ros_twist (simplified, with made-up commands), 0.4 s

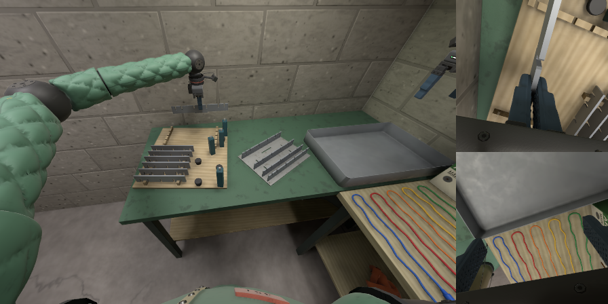R 624 -714 350, 0 0 -100, 0 -100 0, 110. L 891 115 181, 3 1 -100, -99 -10 -3, 5. Base. Head -2 43. Camera 145 -7 571, 72 -2 -69, -3 -100 0

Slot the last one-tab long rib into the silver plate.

right_twist: {linear: {x: 0.000, y: -0.001, z: -0.001}, angular: {x: 0.00, y: 0.00, z: 0.00}}
right_gripper: {position: 0.110}
left_twist: {linear: {x: -0.064, y: -0.143, z: 0.031}, angular: {x: 0.01, y: -0.06, z: 0.22}}
left_gripper: {position: 0.000}
cmd_vel: {linear: {x: 0.000, y: 0.000}, angular: {z: 0.000}}
head: {pan: 0.00, tilt: 0.00}
